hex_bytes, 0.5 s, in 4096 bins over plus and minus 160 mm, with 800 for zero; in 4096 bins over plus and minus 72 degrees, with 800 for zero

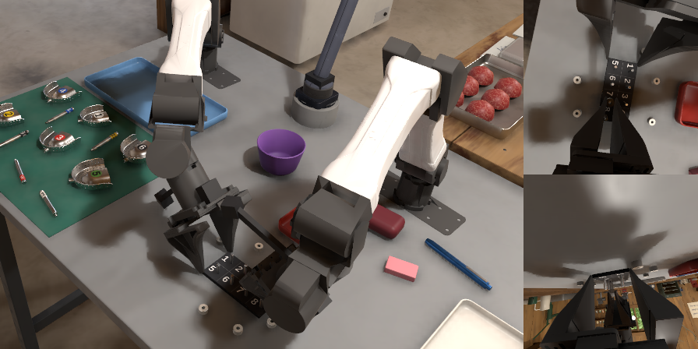R -16 702 637, 53 69 -49, 68 0 73, 59. L 39 672 569, -32 90 31, 67 -1 74, 13. Camera 715, 6 64 77, 100 -9 0

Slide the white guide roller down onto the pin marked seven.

8008008008008008005747E37F58377F7803802F57
